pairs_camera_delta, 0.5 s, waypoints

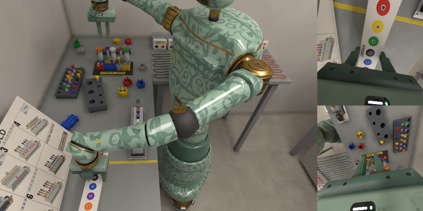R -248 -321 962, -5 70 71, -100 1 -8, 22. L -228 257 749, -6 69 72, 100 4 5, 57. Base. Camera 805, 5 -70 -72

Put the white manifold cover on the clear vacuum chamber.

R: position x=+0 y=+0 z=+0 | L: position x=+12 y=-79 z=-55 rotation rx=-0.5 ry=+6.0 rz=+6.4 grip=-10 | base forward=+0 left=+0 turn_left=+0.0
